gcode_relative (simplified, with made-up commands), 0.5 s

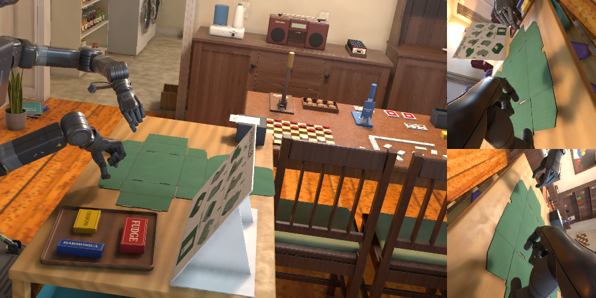R 581 -258 45, 43 6 -90, 8 99 10, 33, tips 16 14 110, 16 81 111, 6 43 75, -10 41 66, -21 39 59. L 567 89 50, 38 0 -92, -32 94 -13, 34, tips 16 -13 110, 15 -80 110, 6 -44 74, -10 -40 66, -21 -39 60. Base. Camera 925 -1756 779, -2 93 -38, 99 7 12

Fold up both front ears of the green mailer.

T1 G91 G1 X0.2 Y0.3 Z-5.3 A0.0 B0.0 C0.0 S33.3
T2 G91 G1 X5.0 Y3.8 Z-9.4 A2.1 B-2.7 C-9.6 S33.9
